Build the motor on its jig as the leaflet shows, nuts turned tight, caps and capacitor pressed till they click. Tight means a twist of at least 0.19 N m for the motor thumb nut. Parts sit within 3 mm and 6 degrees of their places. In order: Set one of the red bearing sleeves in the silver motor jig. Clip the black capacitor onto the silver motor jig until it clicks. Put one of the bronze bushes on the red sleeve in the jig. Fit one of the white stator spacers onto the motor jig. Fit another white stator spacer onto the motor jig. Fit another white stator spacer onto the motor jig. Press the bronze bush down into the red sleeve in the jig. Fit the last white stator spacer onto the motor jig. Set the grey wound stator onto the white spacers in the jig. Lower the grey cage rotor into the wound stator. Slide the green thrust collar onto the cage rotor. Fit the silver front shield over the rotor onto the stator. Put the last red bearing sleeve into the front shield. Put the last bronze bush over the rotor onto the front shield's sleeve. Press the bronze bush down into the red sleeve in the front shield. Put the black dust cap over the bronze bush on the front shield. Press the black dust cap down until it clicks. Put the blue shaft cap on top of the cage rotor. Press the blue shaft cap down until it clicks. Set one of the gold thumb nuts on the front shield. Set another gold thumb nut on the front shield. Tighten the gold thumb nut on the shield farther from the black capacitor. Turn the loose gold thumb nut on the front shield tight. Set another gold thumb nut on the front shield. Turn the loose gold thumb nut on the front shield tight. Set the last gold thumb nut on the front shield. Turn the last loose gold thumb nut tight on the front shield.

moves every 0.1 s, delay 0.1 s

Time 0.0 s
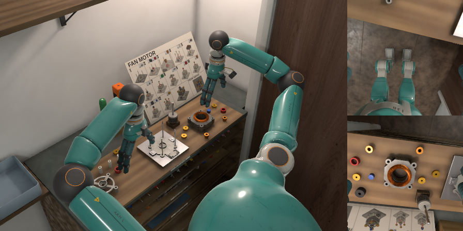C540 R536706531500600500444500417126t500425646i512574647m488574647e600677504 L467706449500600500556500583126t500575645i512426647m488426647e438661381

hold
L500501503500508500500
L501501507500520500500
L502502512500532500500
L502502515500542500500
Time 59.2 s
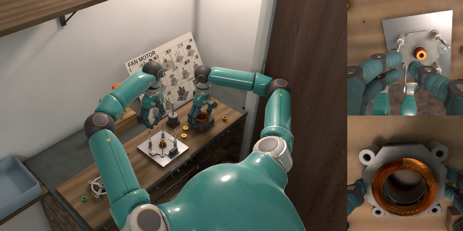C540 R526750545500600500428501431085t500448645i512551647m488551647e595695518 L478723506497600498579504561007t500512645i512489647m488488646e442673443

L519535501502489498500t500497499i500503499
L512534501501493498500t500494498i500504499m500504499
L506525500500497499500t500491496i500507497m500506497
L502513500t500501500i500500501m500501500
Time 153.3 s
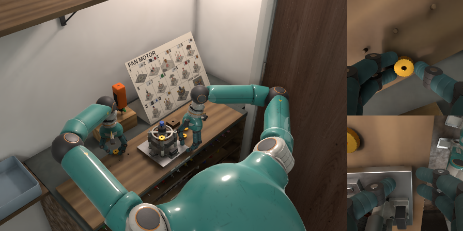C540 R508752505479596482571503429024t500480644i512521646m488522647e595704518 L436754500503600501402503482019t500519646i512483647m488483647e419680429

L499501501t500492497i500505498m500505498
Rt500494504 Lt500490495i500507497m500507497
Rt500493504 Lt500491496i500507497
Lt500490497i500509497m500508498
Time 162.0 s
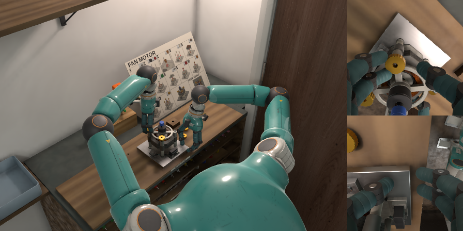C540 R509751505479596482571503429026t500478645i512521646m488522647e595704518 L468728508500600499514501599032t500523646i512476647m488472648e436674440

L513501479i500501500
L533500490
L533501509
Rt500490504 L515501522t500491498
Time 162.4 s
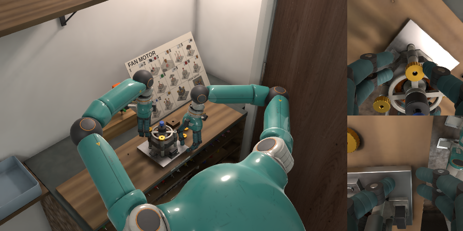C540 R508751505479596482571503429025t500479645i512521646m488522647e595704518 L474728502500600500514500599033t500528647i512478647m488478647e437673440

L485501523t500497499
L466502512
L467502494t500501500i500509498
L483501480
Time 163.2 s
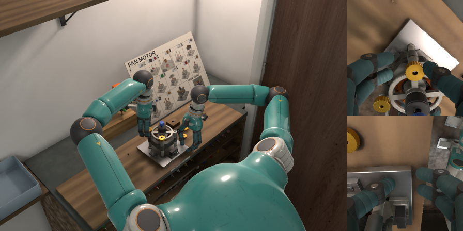C540 R508751505479596482571503429025t500479645i512521646m488522647e595704518 L474728502500600500514500599033t500528646i512479646m488478647e437672440

L485501523t500496499
L466502512t500499500
L468502494i500509499
L483501480i500506499
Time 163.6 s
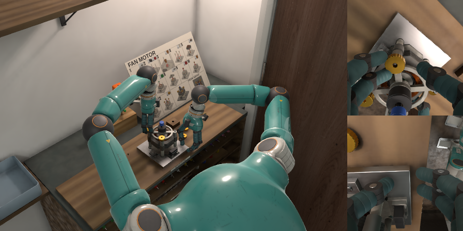C540 R509751505478596482571503429026t500478645i512521646m488522647e595704518 L468728508500600499514501599032t500523645i512475647m488472648e436674440

L513501479i500502500
Rt500491503 L532501491
L532501509
Rt500490503 L515501522t500492498
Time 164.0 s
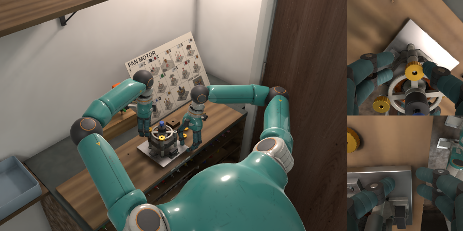C540 R508751505479596482571503429025t500479645i512521646m488522647e595704518 L474728502500600500514500599032t500527646i512478647m488478647e437673440

L485501523t500497499
L466502512t500499500
L467502494i500509498
L483502479
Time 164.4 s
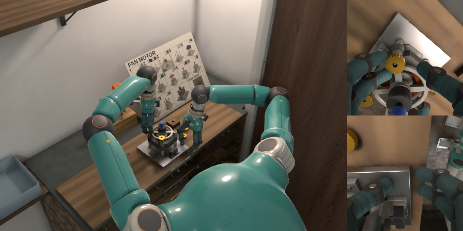C540 R509751505479596482571503429027t500478645i512521646m488522647e595704518 L469728508500600499514501599032t500523645i512476647m488472648e436674440

Rt500492503 L513502479i500501499
L532501491
L533501510i500499500
L514501522t500492498
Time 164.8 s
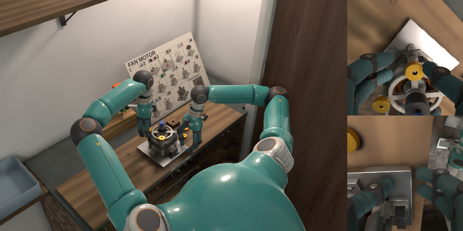C540 R508751505479596482571503429025t500479645i512521646m488522647e595704518 L474728502500600500514500599033t500528647i512478646m488478647e436673440

L485500523t500497499
L466502512t500499500
L468502494i500509499e478497485
L483502479
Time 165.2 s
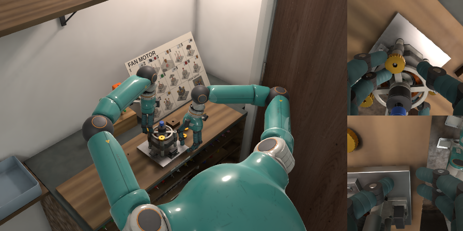C540 R509751505479596482571503429026t500478645i512521646m488522647e595704518 L471728508500600499514501599033t500523645i512473647m488473647e439675442

L513501479i500502500m500504499
L533500491
L533500509
L515501522t500492498
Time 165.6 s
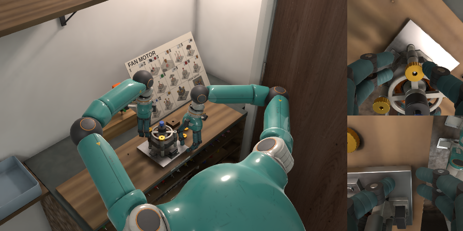C540 R508751505479596482571503429025t500479645i512521646m488522647e595704518 L474728502500600500514500599032t500527647i512479647m488478646e437672440

L485501523t500497499
L468503513t500499500
L478503501i500509498
L498502493t500501500
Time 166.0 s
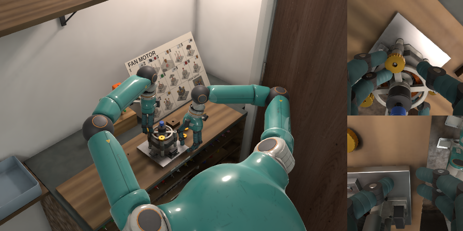C540 R509751505479596482571503429026t500478645i512521646m488522647e595704518 L471728508500600499514501599032t500523645i512473648m488473647e439674442

L508501493i500502500m500507499
Lm500505500
Li500499500m500501500
hold
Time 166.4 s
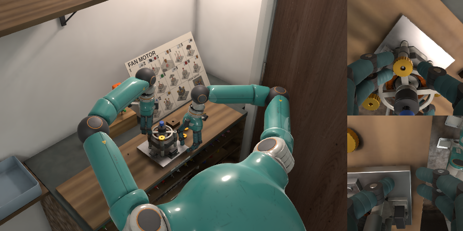C540 R509751505479596482571503429026t500478645i512521646m488522647e595704518 L471728506500600499514501599028t500523645i512479647m488478646e437674441

L498501500
L490501497
L485501493501500499500
L503501489
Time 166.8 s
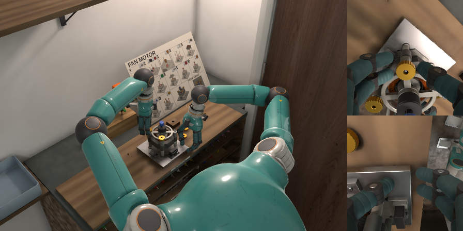C540 R508751505479596482571503429026t500479645i512521646m488522647e595704518 L468728504500600500514500599028t500523645i512478646m488478647e433673438

L526501491
L529501506499500500500
L515501521t500493499
L486501523
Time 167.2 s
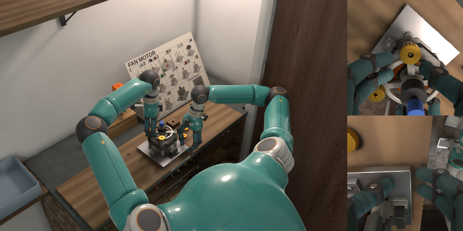C540 R509751505479596482571503429026t500478645i512521646m488522647e595704518 L476728505500600500514500599030t500525646i512478646m488478647e436673440

L466502512t500499500
L467502494i500509499
Rt500493503 L482501479e475492481
L513501479i500502500
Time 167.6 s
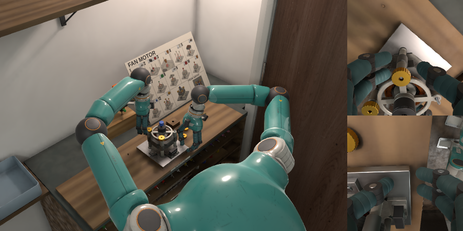C540 R508751505478596482571503429026t500478645i512521646m488522647e595704518 L466728505500600500513500599029t500523646i512477647m488476647e435675440

L531500490
L524501505
L505501513499499499500t500491498
L490501513500483500500t500494499
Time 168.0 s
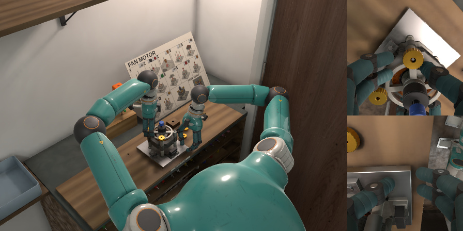C540 R509751505478596482571503429027t500478645i512521646m488522647e595704518 L473728504500600501512499599029t500524646i512479647m488478647e435673440

L493501506500467500500t500498500
L499501502500458500500
L500501501500459500500t500501500
L499501501500474500500
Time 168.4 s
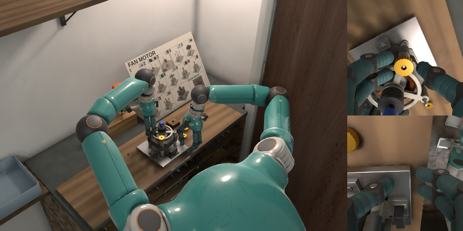C540 R508751505478596482571503429026t500478645i512521646m488522647e595704518 L471729506500600501466499594027t500522646i512479647m488478647e436672440

hold
hold
hold
L498501502496500498500
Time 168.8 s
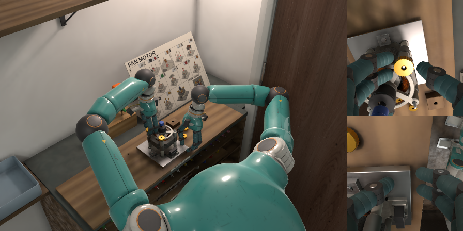C540 R508751505478596482571503429026t500478645i512521646m488522647e595704518 L471729506500600501452499587028t500523645i512479647m488478647e436671439

L497501503494500497500t500496500i500504500m500504500
L498501503496500498500t500495500i500505500m500505500
Lt500495500m500505500
L499501501t500495500i500505500m500501500
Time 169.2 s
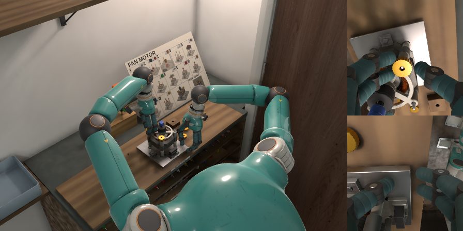C540 R508751505478596482571503429026t500478645i512521646m488522647e595704518 L470728506503600495451505587020t500519645i512482647m488481647e438673441

Lt500495500i500500499m500499500
Lt500499499i500501499m500502499
Lt500496498i500504498m500506498
Lt500495497i500507498m500508497
Rt500493503 Lt500494498m500508498
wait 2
Lt500487495i500510497m500512496
L499501502499503500500t500478489i500518493m500519492
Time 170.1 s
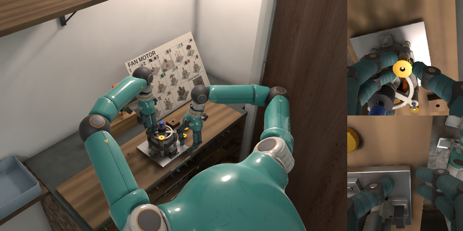C540 R508751505478596482571503429026t500478645i512521646m488522647e595704518 L470729506503600495452505587017t500516645i512483646m488482647e438673441

L499501502499517500500t500473485i500522491m500524490
Rt500493502 L500501502500532500500t500473485i500522490m500525489
L500500502500540500500t500470482i500524488m500528487
L500500501500541500500t500469481i500526487m500528486
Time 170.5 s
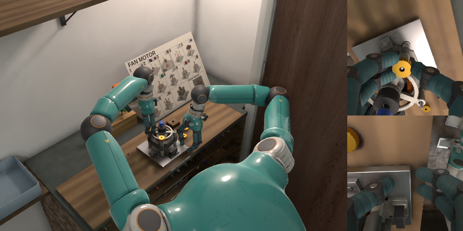C540 R508751505478596482571503429026t500478645i512521646m488522647e595704518 L470729506501600494473506596014t500515644i512485646m488483646e439674442

L499500501500541500500
L499500501500539500500m500528487
Rt500493503 L499500501500525500500
hold
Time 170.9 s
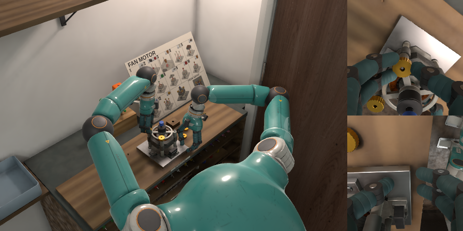C540 R508751505478596482571503429026t500478645i512521646m488522647e595704518 L471729506498600495536506593013t500514644i512485646m488483646e439676443

L498500501500502500500
hold
Lt500476487i500520491m500521491
Lt500491497i500507498m500508498
L498499501t500501500i500499500m500499500
Lt500502500i500498500m500498500
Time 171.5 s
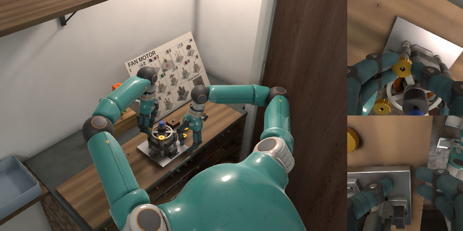C540 R508751505478596482571503429026t500478645i512521646m488522647e595704518 L471729506498600495539506592014t500515644i512485646m488483646e439676443

L498499502t500503500i500497500m500497500
hold
Rt500493503 L500499501t500501499i500498500m500499499
L500494501
